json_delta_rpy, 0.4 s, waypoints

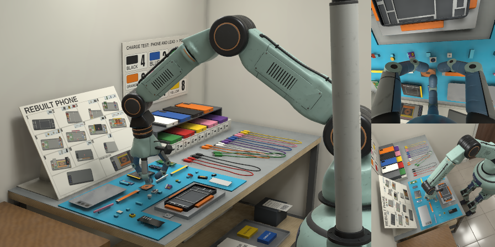R 542 49 45, -9 -15 -98, 56 81 -17, 21, tips 0 -18 133, 16 9 132, -16 9 132. Base. Camera -320 1192 614, 53 -81 -26, -84 -55 1

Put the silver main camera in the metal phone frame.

{"arm": {"position": {"x": 2.3, "y": 1.2, "z": -0.8}, "rotation": {"roll": -10.1, "pitch": -0.2, "yaw": -27.9}, "thumb": {"thumb_x": 0.0, "thumb_y": 0.1, "thumb_z": 0.0}, "index": {"index_x": -0.1, "index_y": 0.3, "index_z": 0.2}, "middle": {"middle_x": 0.4, "middle_y": 0.4, "middle_z": 0.3}}}
